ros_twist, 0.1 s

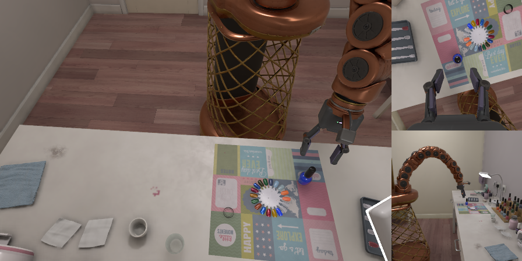R 653 -156 106, 26 -18 -95, -58 -81 0, 58. Camera 852 -503 614, -56 12 -82, 26 97 -3

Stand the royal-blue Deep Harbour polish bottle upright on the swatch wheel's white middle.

twist: {linear: {x: 0.004, y: 0.004, z: -0.001}, angular: {x: 0.01, y: 0.03, z: -0.04}}
gripper: {position: 0.058}
